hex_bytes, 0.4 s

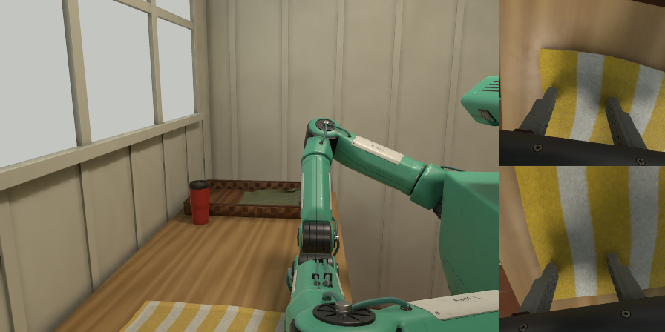R 145 561 853, -1 100 0, -99 -1 16, 58. L 118 561 687, 0 100 0, -99 0 17, 58. Base. Camera 585, 0 21 98, 100 1 0

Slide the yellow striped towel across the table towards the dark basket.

8017FD81A80080080078B8017FF81F800800800783800800800
